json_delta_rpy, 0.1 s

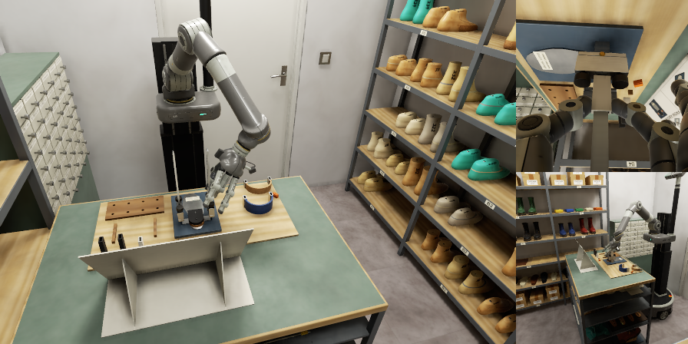R 641 52 158, 0 -58 -81, 100 -1 1, 20, tips 0 -24 175, 30 95 177, 0 20 177, -30 94 177. Base. Camera 1594 -71 858, -80 25 -55, 27 96 4

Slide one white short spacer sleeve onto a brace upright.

{"arm": {"position": {"x": -0.1, "y": 0.0, "z": -0.9}, "grip": 0.04}}
